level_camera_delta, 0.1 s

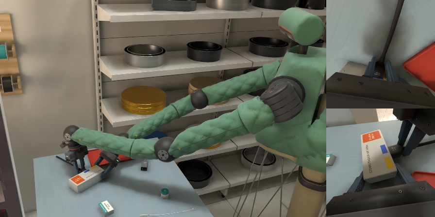R -287 1066 1332, -57 62 -54, -68 2 73, 78. L -385 1066 1350, 15 98 -12, 63 -1 77, 27. Camera 1094, 2 45 89, 100 -5 0

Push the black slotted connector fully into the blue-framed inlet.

R500500501500500500512 L499500501500500500519
